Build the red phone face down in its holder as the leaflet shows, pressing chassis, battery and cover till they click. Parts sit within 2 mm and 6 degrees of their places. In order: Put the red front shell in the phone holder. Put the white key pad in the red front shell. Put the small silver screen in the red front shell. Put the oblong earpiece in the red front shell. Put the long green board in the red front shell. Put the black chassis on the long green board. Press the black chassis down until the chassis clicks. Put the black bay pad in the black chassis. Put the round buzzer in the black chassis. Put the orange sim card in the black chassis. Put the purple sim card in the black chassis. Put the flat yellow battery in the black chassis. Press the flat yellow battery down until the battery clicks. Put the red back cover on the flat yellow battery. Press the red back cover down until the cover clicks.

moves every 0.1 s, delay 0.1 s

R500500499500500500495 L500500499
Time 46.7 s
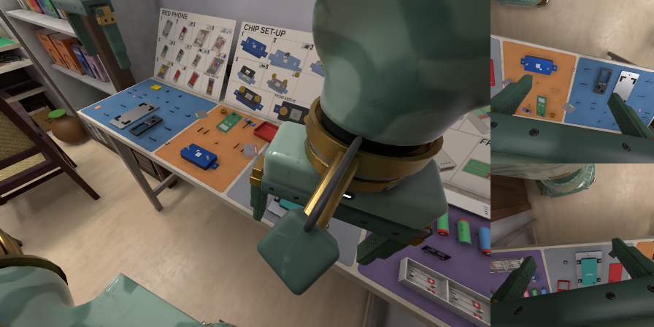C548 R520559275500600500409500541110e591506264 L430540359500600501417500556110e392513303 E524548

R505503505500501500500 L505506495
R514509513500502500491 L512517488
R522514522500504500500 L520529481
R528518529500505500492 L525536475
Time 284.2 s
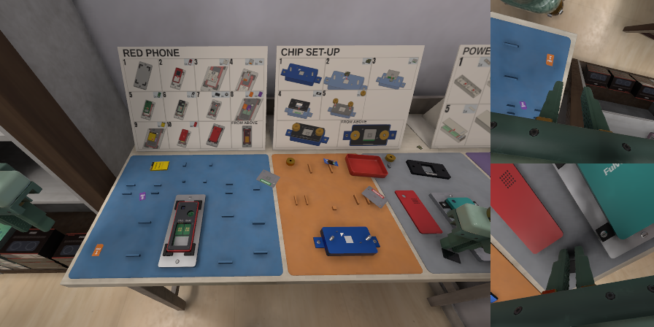C548 R615614289502600506595500468010e640540221 L407587290500600500400500498028e363540232 E500548

R497501497499491501500
R497501496499490500500
R497502496500490500500
R497501496500491501500
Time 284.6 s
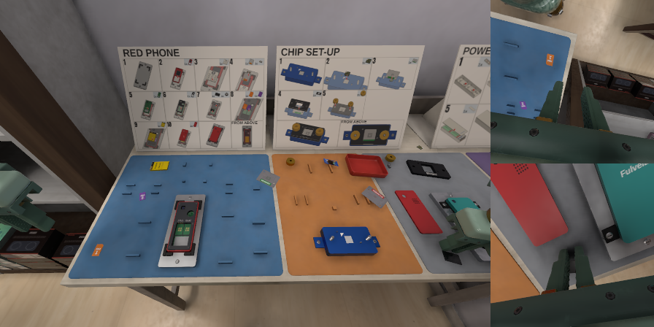C548 R614614288502600506598499482010e640539221 L407587290500600500400500498028e363540232 E500548

R498501496499491501500
R498501497499491500500
R498502497500492500500
R498501496500495500500
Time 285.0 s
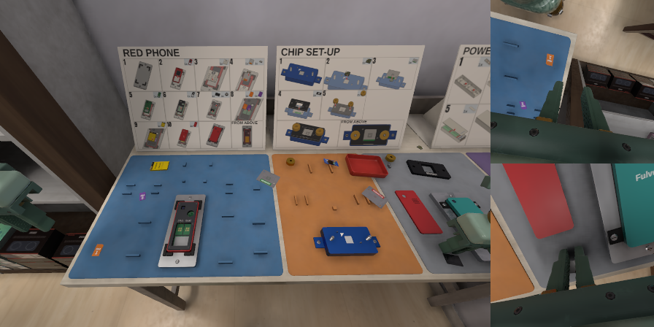C548 R613614287501600506600500495010e640539220 L407587290500600500400500498028e363540232 E500548

R499501496
R500502496
R500501497
R500501496
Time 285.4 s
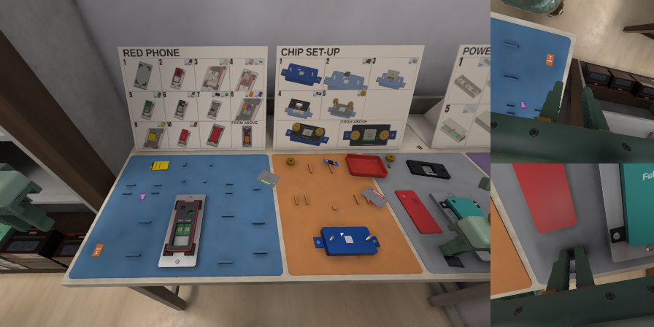C548 R613614287501600507600500500010e640539219 L407587290500600500400500498028e363540232 E500548

R500502496
R500501495
R500501494
R501501496
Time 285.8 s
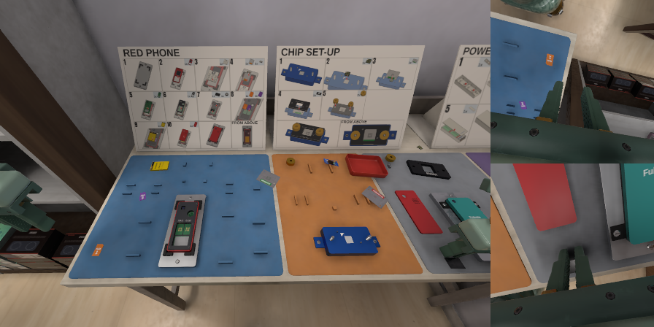C548 R613614285500600506600500499010e640538218 L407587290500600500400500498028e363540232 E500548

R500502497
R500501497
R500501496
R501501496
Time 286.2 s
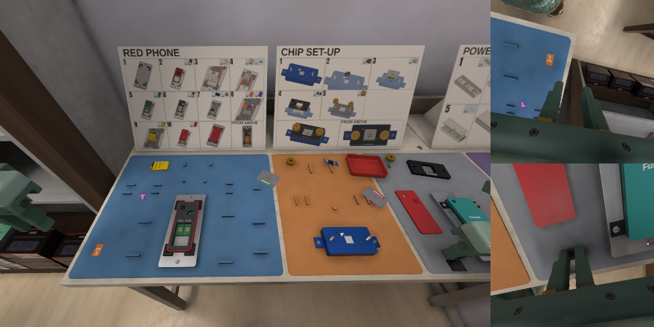C548 R613614284500600506600500499010e639538217 L407587290500600500400500498028e363540232 E500548

R500501497
R500501498
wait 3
R500501498
R500501497
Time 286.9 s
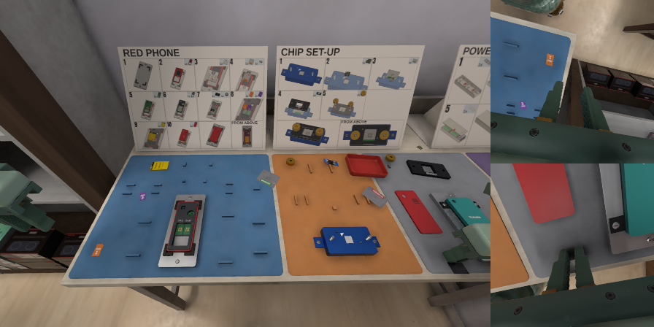C548 R613614283500600506600500499010e639538216 L407587290500600500400500498028e363540232 E500548

R500501496
R500502497
R500501498500499501500
R500502498
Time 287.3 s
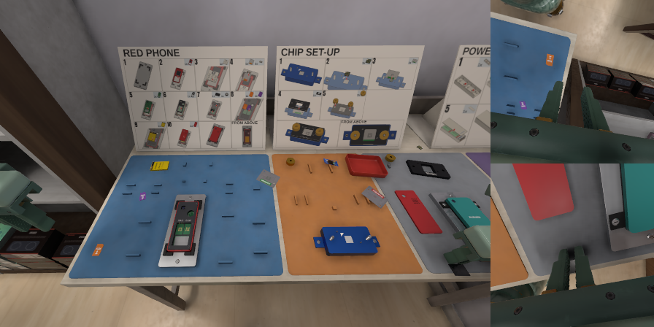C548 R613614282500600506600500499010e639538215 L407587290500600500400500498028e363540232 E500548

R500501498500500500500
hold
R500501498
hold
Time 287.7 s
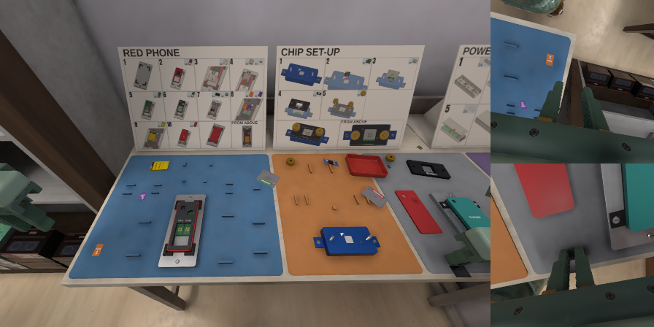C548 R613614282500600506600500500010e639537215 L407587290500600500400500498028e363540232 E500548

hold
R500497501
R500495502499500500503
R500493500497500500500
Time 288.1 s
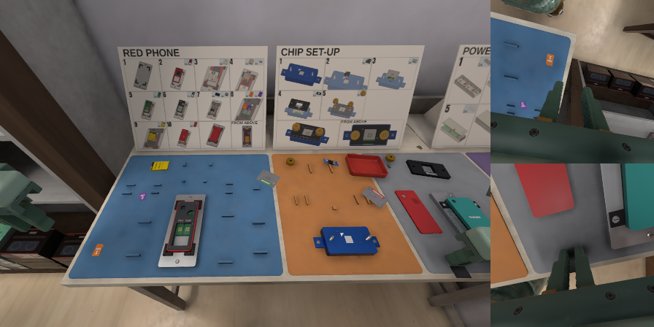C548 R613613282500600506600500500010e639537214 L407587290500600500400500498028e363540232 E500548

R500493497495500500509
R500496492491500500500
R500498489487500500510
R500499488484500500500
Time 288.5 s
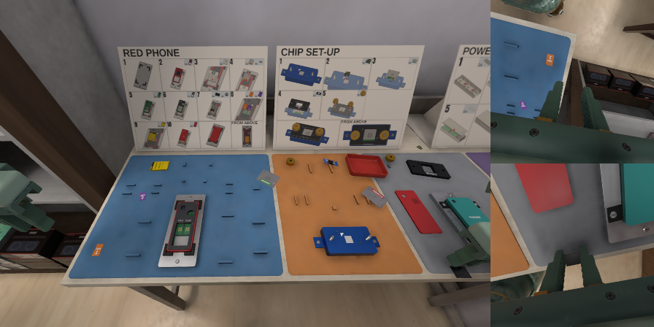C548 R613611280500600496600500500032e639537217 L407587290500600500400500498028e363540232 E500548

R499498488484500500508
R499498488485500500500
R500498490487500500503
R500499492490500500500
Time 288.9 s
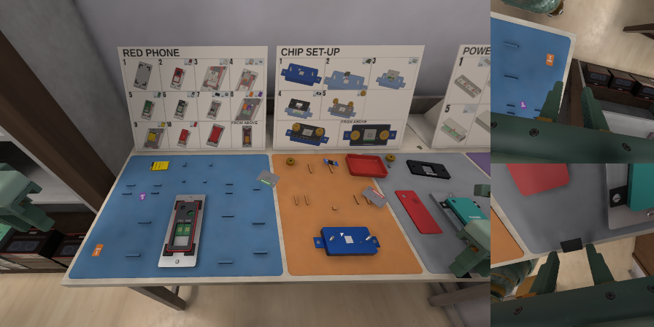C548 R613611275500597474600500500043e640538224 L407587290500600500400500498028e363540232 E500548

R500499495493500500500
R500499497
hold
hold
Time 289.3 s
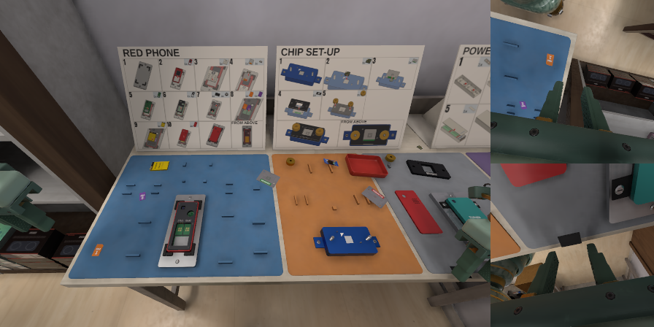C548 R613610273500594466600500500043e640539228 L407587290500600500400500498028e363540232 E500548

hold
hold
hold
R500505499500500500495
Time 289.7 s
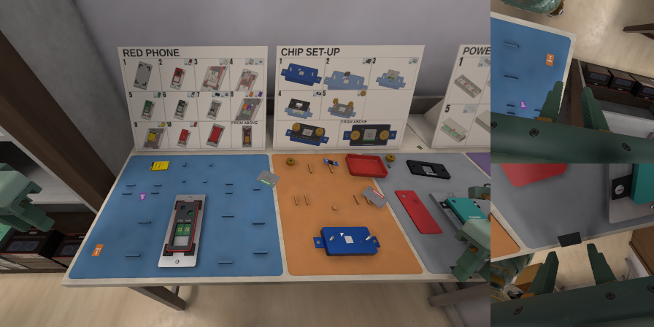C548 R613611273500594466600500500043e640539228 L407587290500600500400500498028e363540232 E500548

R500510499500499500500
R500510499
R501507500500500500500
hold
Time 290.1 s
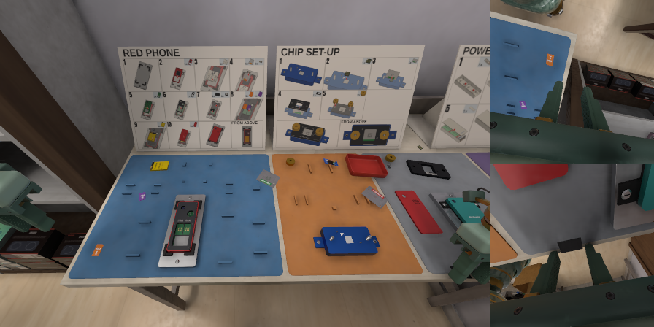C548 R613614273500594466600500501038e640540228 L407587290500600500400500498028e363540232 E500548

hold
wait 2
R500502500500500500497
hold
hold
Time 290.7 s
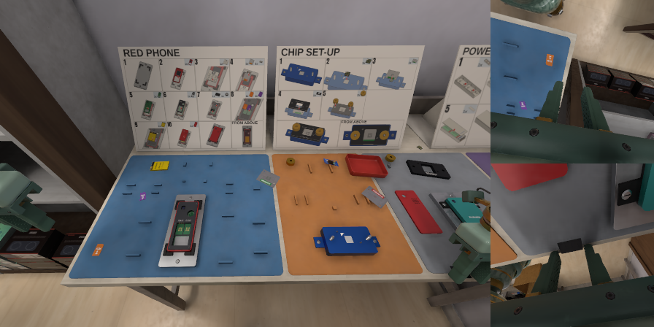C548 R613614273500594465600500500035e640540229 L407587290500600500400500498028e363540233 E500548

R501502499500500501497
hold
R500502499500500500497
hold
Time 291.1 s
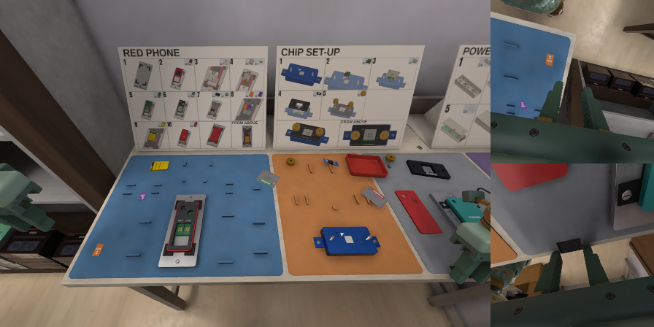C548 R613614273500594465600500500031e640540229 L407587290500600500400500498028e363540232 E500548

hold
R500500499500500500496
R500493499500500500509
R500486499
R500484499
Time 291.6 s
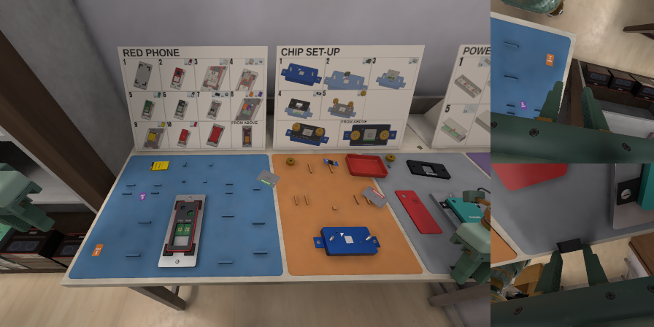C548 R613613273500594465600500500031e640540228 L407587290500600500400500498028e363540232 E500548

R499488499
R499494500
R500498500
hold
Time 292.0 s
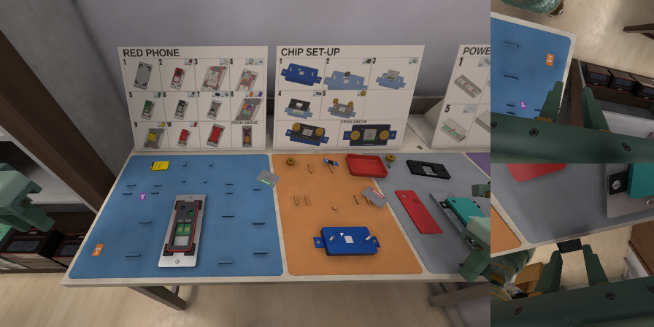C548 R612608273500594466600500500031e640539227 L407587290500600500400500498028e363540232 E500548

hold
R497485502
R492472507
R481473520
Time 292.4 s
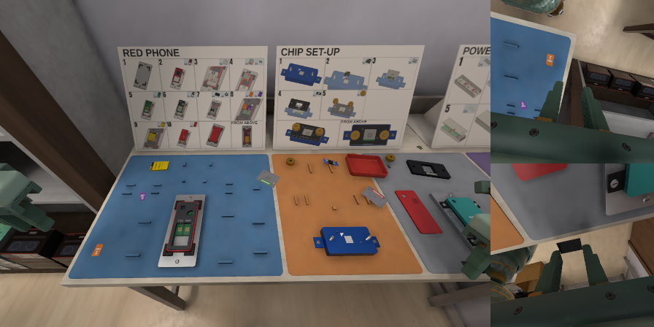C548 R612604273500594466600500500031e640539227 L407587290500600500400500498028e363540232 E500548

R470483531
R463492538
R459497538e488509556
R455499533e484509554
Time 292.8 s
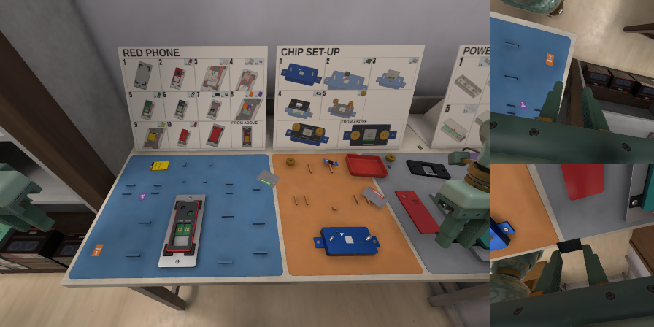C548 R599598287500594465600500500031e639542242 L407587290500600500400500498028e363540232 E500548

R453499528
R449500522
R447499516500499500500
R445500510
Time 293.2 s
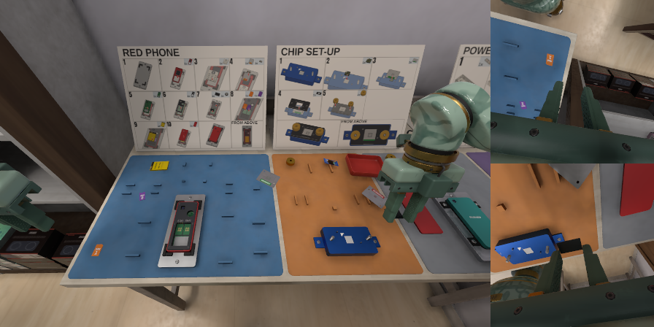C548 R578597298501594465600499500031e631546264 L407586289500600500400500498028e363540232 E500548

R444500506
R444500503
R444500500
R444500497
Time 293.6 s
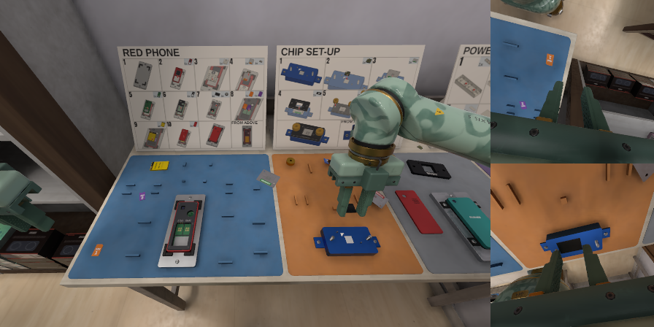C548 R555597301502594465600499501031e617551281 L407587289500600500400500498028e363540232 E500548

R444500495
R444500494
R444500493
R444500492e451513519
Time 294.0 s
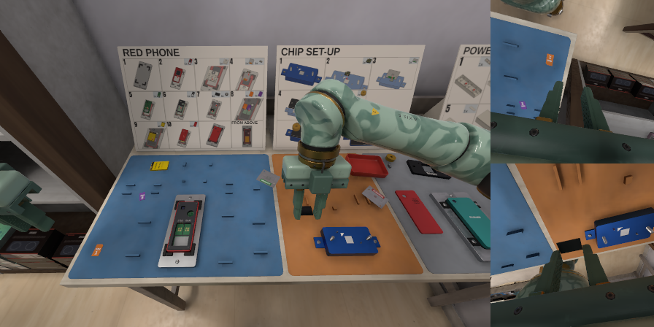C548 R531597299502594465600499501031e600556294 L407587289500600500400500498028e363540232 E500548

R444500491e449512516
R444500491500500500500e448509513
R444500491
R444500491500500501500
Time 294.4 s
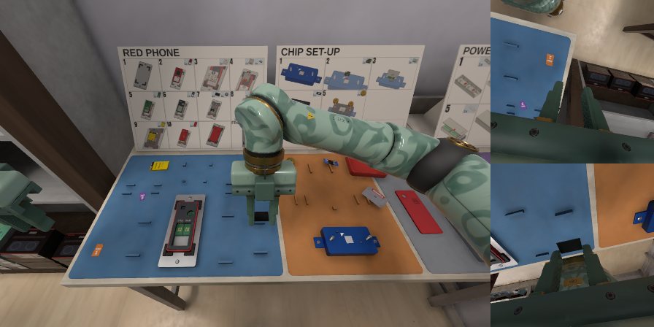C548 R507597295503594465600498502031e578560301 L407587289500600500400500498028e363540232 E500548

R445500491
R445500491
R445501491
R447504491500500501500
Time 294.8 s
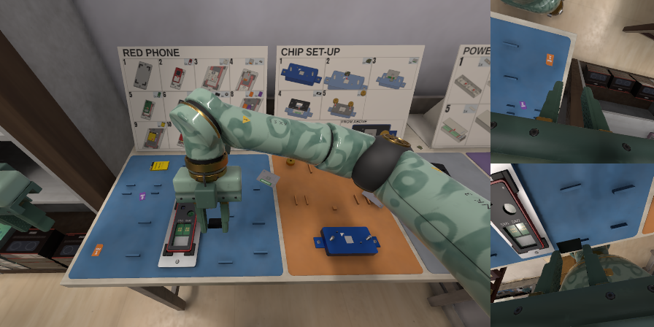C548 R483598292502594465600498502031e555560303 L407587290500600500400500498028e363540232 E500548

R452509492e453503488
R468516495e470509488
R485519498e486511492
R496514500
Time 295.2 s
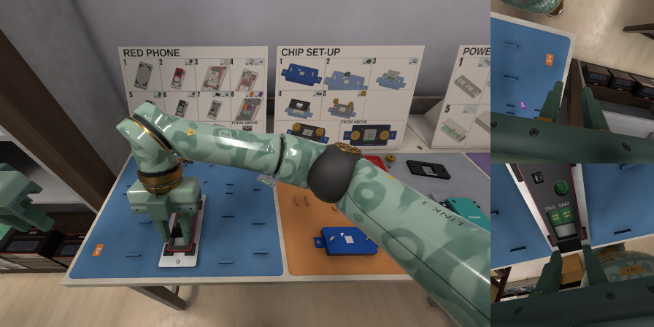C548 R467603289503593464600498502031e537561299 L407587290500600500400500498028e363540233 E500548

hold
hold
hold
R501505500
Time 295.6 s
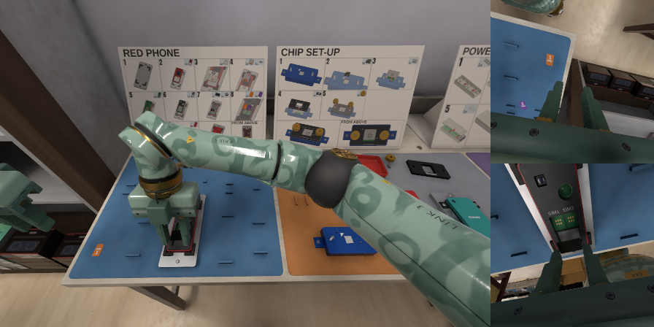C548 R466605289502594465600499502031e536563298 L407587290500600500400500498028e363540232 E500548

R501509499500500501500
R500510499
R500507500
R500504500
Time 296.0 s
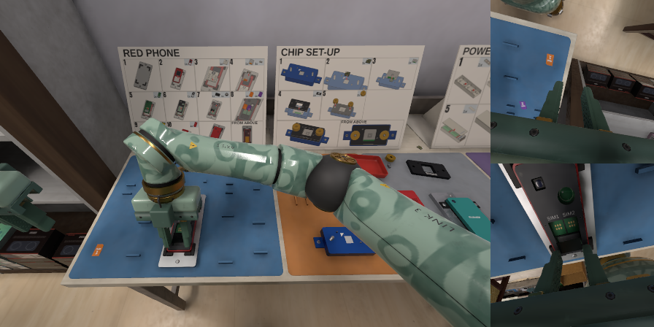C548 R466608289501594465600500502031e537565297 L407587290500600500400500498028e363540232 E500548

hold
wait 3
R501499499
hold
hold
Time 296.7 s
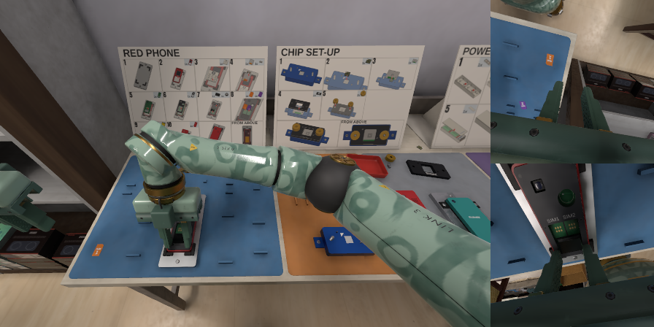C548 R466609289501594465600500502031e537565297 L407587290500600500400500498028e363540232 E500548

hold
R500500500500500500510
R500500500500500500505
hold
R500499499
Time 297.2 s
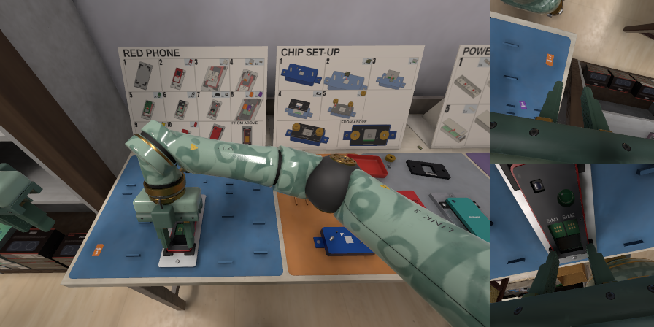C548 R466609289501594465600500502036e537565297 L407587290500600500400500498028e363540232 E500548

R500497499501500500500
R500493500
R501492501504500501500
R501495501508500501500
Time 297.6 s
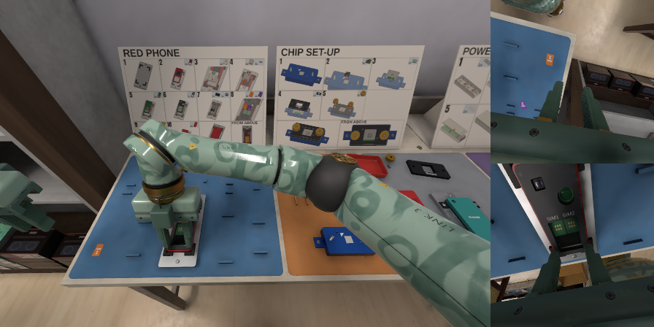C548 R466608289501594466600500502036e537564297 L407587290500600500400500498028e363540232 E500548

R500497502512501500503
R500498503515501500500
R500498503515500500504e501485505
R500498503514500500500e501480506
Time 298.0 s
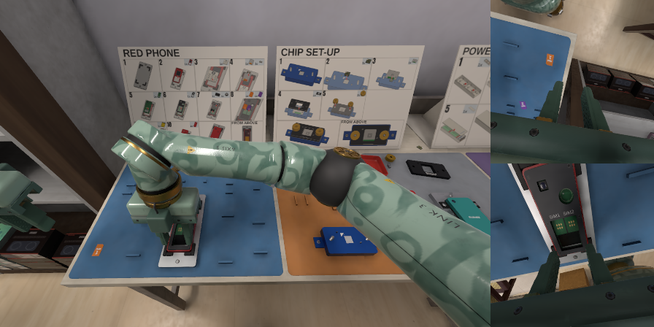C548 R466606290500598481600500501039e538562298 L407587290500600500400500498028e363540232 E500548

R500498503512500500500
R500499502508500500500
R500499500505500500500
hold
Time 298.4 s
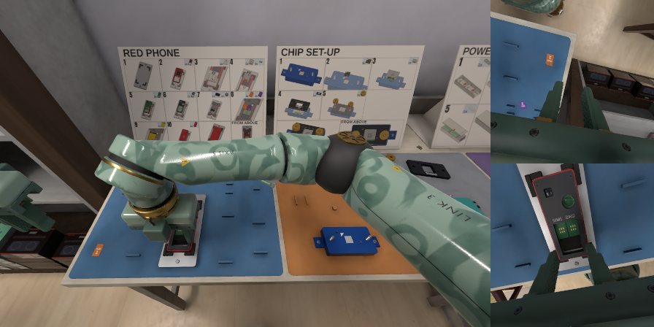C548 R466606291500600498600500501040e538556300 L407587290500600500400500498028e363540232 E500548

hold
R501500500
hold
R500501504501500500480
R500502510503500500500
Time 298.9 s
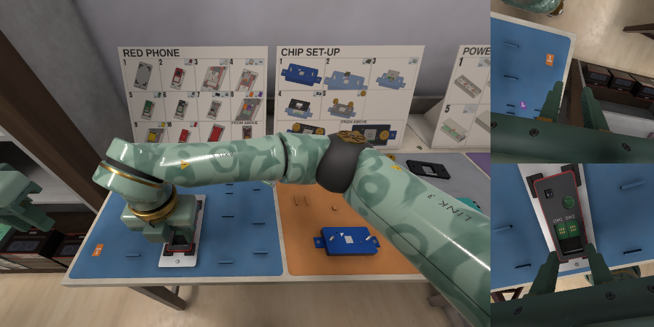C548 R466606291500600500600500501040e538556300 L407587290500600500400500498028e363540232 E500548

R499504514504500500466
R499505515505500500500
R499505512e501494502
R500507506502500500500e501494502
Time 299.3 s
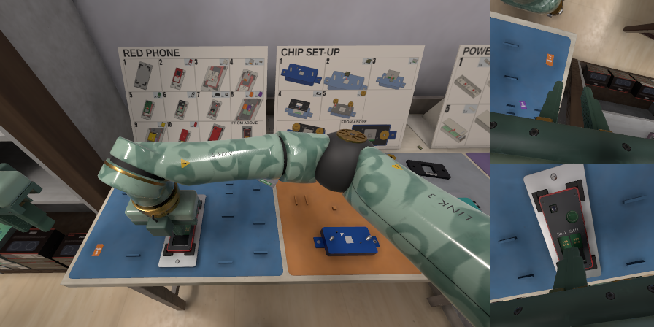C548 R466607297500600505600500501000e538555300 L407587290500600500400500498028e363540232 E500548

R501507502e501498501
R500505500
R500504499
R500503499
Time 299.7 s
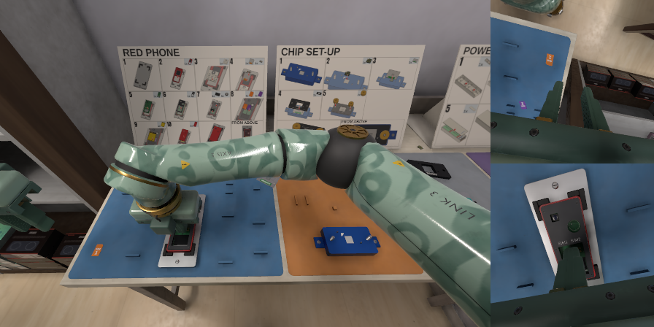C548 R466610298500600507600500501000e538554301 L407587289500600500400500498028e363540232 E500548

hold
R500500500
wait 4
R500501500
R500501499
hold
R500501498
hold
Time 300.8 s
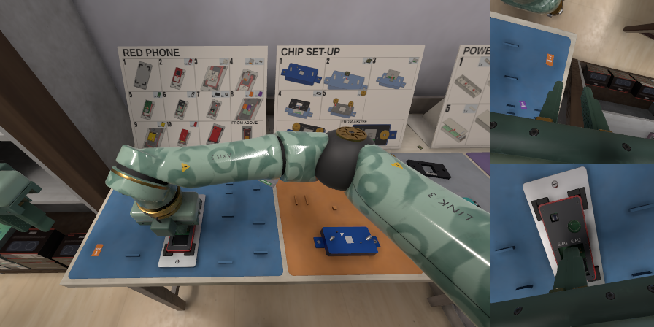C548 R466611298500600507600500501000e538554300 L407587289500600500400500498028e363540232 E500548

R500501498
R501501498
R501500497
hold
R500501498
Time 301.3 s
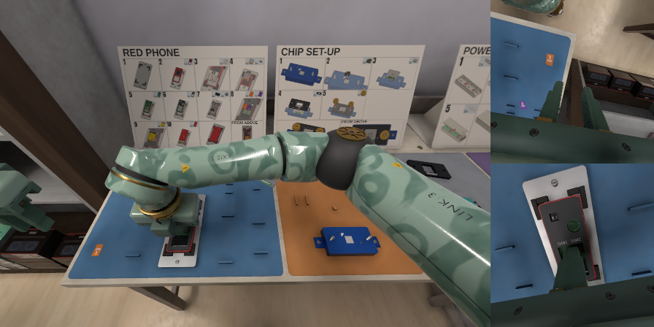C548 R466611298500600507600500501000e538554300 L407587289500600500400500498028e363540232 E500548

R500501498
hold
R500500497
hold
